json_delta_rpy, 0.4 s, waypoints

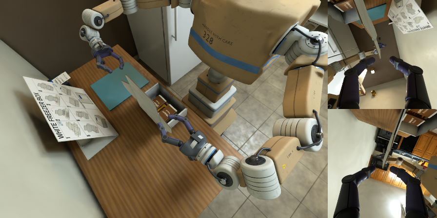R 526 -220 1099, 8 98 -15, -96 3 -28, 34, tips 0 -25 146, 0 25 146. L 530 120 1104, 8 -99 -12, 97 5 26, 34, tips 0 25 146, 0 -25 146. Base. Camera 634 282 1574, -25 -39 -89, -75 66 -8

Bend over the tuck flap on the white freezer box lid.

{"right": {"position": {"x": -5.1, "y": 35.7, "z": 5.1}, "rotation": {"roll": 1.9, "pitch": 1.4, "yaw": -0.6}, "thumb": {"thumb_x": 0.0, "thumb_y": -0.2, "thumb_z": -0.5}, "index": {"index_x": 0.0, "index_y": 0.3, "index_z": 0.1}}, "left": {"position": {"x": -9.7, "y": -30.8, "z": 0.5}, "thumb": {"thumb_x": 0.0, "thumb_y": 0.1, "thumb_z": 0.1}, "index": {"index_x": 0.0, "index_y": -0.4, "index_z": 0.1}}}
